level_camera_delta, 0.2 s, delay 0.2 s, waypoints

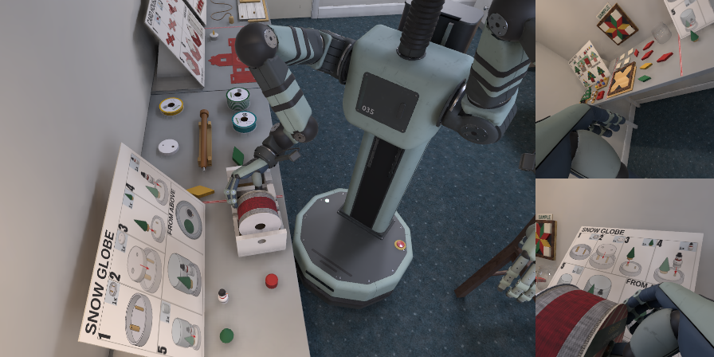R -57 727 517, -6 64 -76, -93 -32 -19, 32, tips 13 18 104, 18 63 105, 4 62 105, -10 58 102. L 404 549 267, 0 100 0, 63 0 78, 81, tips 13 10 103, 18 -89 104, 3 -89 105, -11 -90 102. Base. Camera 839, 0 77 63, 100 0 0

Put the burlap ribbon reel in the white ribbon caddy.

R500506500500499499486t503519495i499488498m499494499r500500500 L500500500500500500500 B500500500
